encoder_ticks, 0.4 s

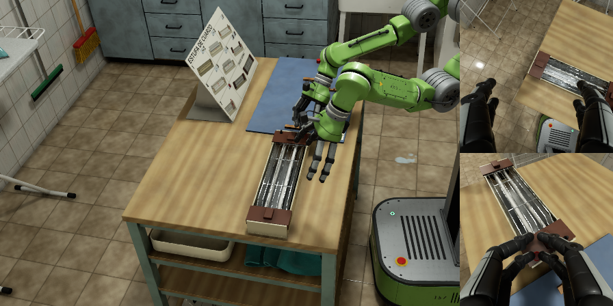R joints -19 -37 89 28 43 -53 59, 522 43 103, 44 51 -74, 76 -65 0, 4, tips 18 -11 146, 18 9 147, -18 10 147, -18 -10 147. L joints 30 -26 81 67 49 -120 116, 504 400 274, 43 8 -90, 21 -98 1, 126, tips 18 74 147, 18 -74 147, -18 -74 147, -18 74 147. Torso joints 781. Base. Camera 527 1486 1246, 13 -75 -65, -99 -9 -10
1836,1630,3062,2361,2537,1442,2722,4,18,-11,146,18,9,147,-18,10,147,-18,-10,147,2389,1751,2972,2808,2608,686,3370,126,18,74,147,18,-74,147,-18,-74,147,-18,74,147,781,0,0,2048

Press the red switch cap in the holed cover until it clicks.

1837,1634,3055,2360,2539,1446,2717,0,18,-2,145,18,-1,145,-18,-1,144,-18,0,144,2389,1751,2972,2808,2608,686,3370,126,18,74,147,18,-74,147,-18,-74,147,-18,74,147,781,0,0,2048
